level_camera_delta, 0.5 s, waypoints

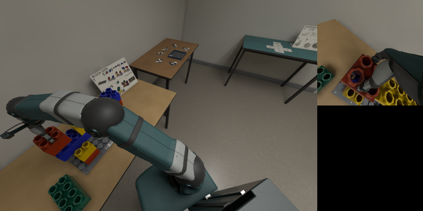R -548 532 258, 13 97 -21, -86 22 46, 83, tips 16 -1 125, 21 96 125, 4 97 125. Base. Camera 856, 0 75 66, 100 0 0

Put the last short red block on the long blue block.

R486500503500500501486t500516501i500488501m500493501 B501500500
